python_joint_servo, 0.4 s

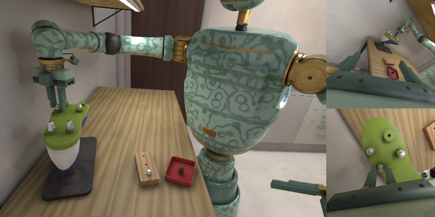R joints 97 47 -82 73 -134 119 134, 574 -350 223, 1 0 -100, -53 85 -1, 23. L joints 4 66 -5 101 -51 64 -81, 457 302 201, 39 -91 -15, -81 -42 40, 110. Torso joints 317. Base. Camera 780 278 497, -70 -59 -41, -67 74 8
right.servo_j([1.695, 0.820, -1.430, 1.280, -2.331, 2.086, 2.331])
right.gripper.move(0.023)
left.servo_j([0.065, 1.145, -0.080, 1.766, -0.890, 1.110, -1.422])
left.gripper.move(0.110)
torso.move(0.317)
base.move(0.000, 0.000, 0.000)

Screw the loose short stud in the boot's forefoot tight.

right.servo_j([1.731, 0.824, -1.492, 1.279, -2.272, 2.043, 1.906])
right.gripper.move(0.032)
